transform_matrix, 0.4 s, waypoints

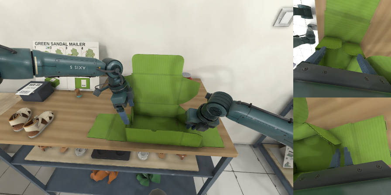R 512 -159 39, 35 16 -92, -2 -98 -17, 13. L 525 111 95, 0 -21 -98, 100 -1 0, 98. Base. Head 4 38. Camera 114 6 497, 79 6 -61, 7 -100 0
right matrix: 0.937 -0.017 0.350 0.512 -0.076 -0.985 0.157 -0.159 0.342 -0.174 -0.923 0.039; gripper: 0.013
left matrix: 0.013 1.000 0.000 0.525 0.978 -0.013 -0.209 0.111 -0.209 0.003 -0.978 0.095; gripper: 0.098
base: 0.000 0.000 0.000
head: 0.072 0.659

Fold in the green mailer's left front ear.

right matrix: 0.927 -0.021 0.373 0.559 -0.083 -0.985 0.150 -0.164 0.365 -0.170 -0.915 0.033; gripper: 0.000
left matrix: 0.017 1.000 -0.002 0.523 0.979 -0.017 -0.205 0.112 -0.205 0.002 -0.979 0.086
head: 0.070 0.659
